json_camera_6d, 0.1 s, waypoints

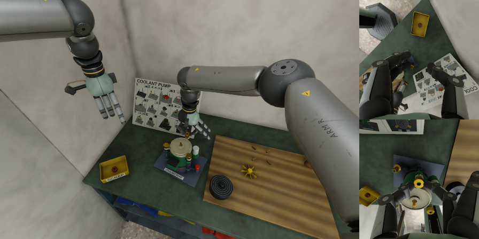R 38 63 764, -1 71 70, 98 16 -14, 19, tips 0 -19 145, 23 102 129, 0 17 146, -23 103 129. L -260 -40 593, 0 71 71, -51 -61 61, 35, tips 0 27 145, 23 -26 146, 0 -26 146, -23 -103 129. Base. Head -1 45. Camera 1618, 0 -70 -71
{"right": {"position": [0.038, 0.063, 0.764], "rotation": [0.213, -0.687, 0.695, 0.977, 0.158, -0.144], "gripper": 0.019, "thumb": [0.000, -0.019, 0.145], "index": [0.023, 0.102, 0.129], "middle": [0.000, 0.017, 0.146], "ring": [-0.023, 0.103, 0.129]}, "left": {"position": [-0.260, -0.040, 0.593], "rotation": [-0.863, 0.357, -0.357, -0.505, -0.611, 0.610], "gripper": 0.035, "thumb": [0.000, 0.027, 0.145], "index": [0.023, -0.026, 0.146], "middle": [0.000, -0.026, 0.146], "ring": [-0.023, -0.103, 0.129]}, "base": [0.000, 0.000, 0.000], "head": [-0.019, 0.786]}

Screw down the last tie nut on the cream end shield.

{"right": {"position": [0.039, 0.066, 0.767], "rotation": [0.341, -0.661, 0.668, 0.940, 0.245, -0.237], "gripper": 0.018, "thumb": [0.000, -0.019, 0.144], "index": [0.023, 0.102, 0.130], "middle": [0.000, 0.016, 0.146], "ring": [-0.023, 0.102, 0.130]}, "left": {"position": [-0.260, -0.040, 0.593], "rotation": [-0.863, 0.357, -0.358, -0.505, -0.611, 0.609], "gripper": 0.035, "thumb": [0.000, 0.027, 0.145], "index": [0.023, -0.026, 0.146], "middle": [0.000, -0.026, 0.146], "ring": [-0.023, -0.103, 0.129]}, "base": [0.000, 0.000, 0.000], "head": [-0.018, 0.787]}
